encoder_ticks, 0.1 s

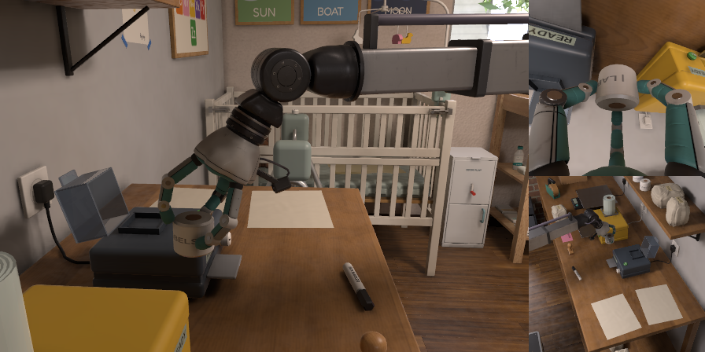R joints -17 120 159 0 -57 -60, 878 255 160, 51 16 -84, 14 95 27, 55, tips 0 -38 146, 33 19 146, -26 15 145. Torso joints 745. Camera 722 811 408, 8 -95 -30, -100 -8 -1
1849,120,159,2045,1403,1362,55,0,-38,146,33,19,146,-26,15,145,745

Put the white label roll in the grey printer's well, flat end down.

1885,132,170,2045,1396,1356,40,0,-26,143,21,9,142,-19,11,142,745
